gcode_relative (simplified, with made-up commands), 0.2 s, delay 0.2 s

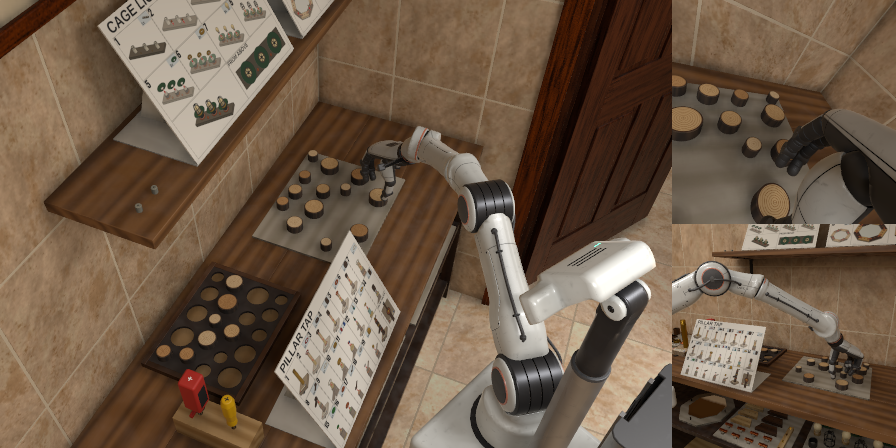R 804 -353 79, 6 9 -99, 96 -27 3, 66, tips 21 23 176, 34 110 178, 9 110 178, -14 57 94, -30 55 84. Base. Camera -177 746 1523, 49 -46 -74, -68 -73 1

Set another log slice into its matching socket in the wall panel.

G91 G1 X-0.1 Y-0.7 Z-0.7 A-0.2 B0.0 C0.2 S65.3
